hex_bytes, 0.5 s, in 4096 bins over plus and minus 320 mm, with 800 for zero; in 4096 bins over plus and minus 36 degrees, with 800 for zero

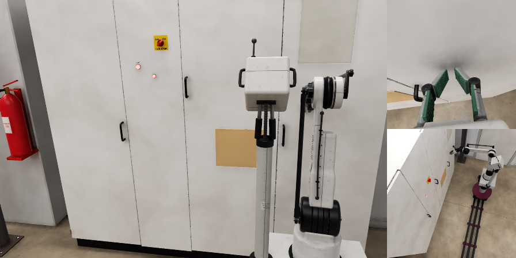R 643 481 1731, 16 62 77, 98 0 -20, 15. Base. Camera 1695, -1 31 95, 100 4 0

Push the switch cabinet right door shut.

66C8045FB7FF801803453800800800
